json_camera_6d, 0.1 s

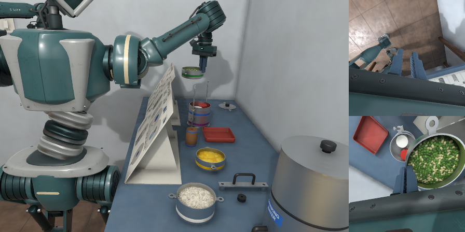R 140 -228 1194, -5 92 38, -83 -25 50, 3. L -609 -284 1159, -5 93 37, 56 -28 78, 18. Base. Camera 521, 5 -93 -38
{"right": {"position": [0.140, -0.228, 1.194], "rotation": [-0.557, 0.291, -0.778, -0.829, -0.254, 0.499], "gripper": 0.003}, "left": {"position": [-0.609, -0.284, 1.159], "rotation": [-0.824, -0.247, 0.510, 0.565, -0.279, 0.777], "gripper": 0.018}, "base": [0.000, 0.000, 0.000]}

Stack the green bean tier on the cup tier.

{"right": {"position": [0.169, -0.215, 1.172], "rotation": [-0.550, 0.286, -0.784, -0.833, -0.254, 0.492], "gripper": 0.000}, "left": {"position": [-0.609, -0.284, 1.159], "rotation": [-0.824, -0.248, 0.510, 0.565, -0.280, 0.777], "gripper": 0.018}, "base": [0.000, 0.000, 0.000]}
